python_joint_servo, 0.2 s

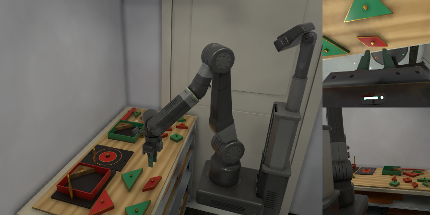R joints -34 19 110 0 51 39, 378 138 139, 0 0 -100, -7 -100 0, 30. Torso joints 447. Base. Camera 19 1072 896, 29 -85 -43, -95 -32 0
arm.servo_j([-0.599, 0.335, 1.926, -0.003, 0.883, 0.673])
arm.gripper.move(0.030)
torso.move(0.447)
base.move(0.000, 0.000, 0.000)

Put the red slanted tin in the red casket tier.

arm.servo_j([-0.626, 0.443, 1.962, -0.003, 0.738, 0.706])
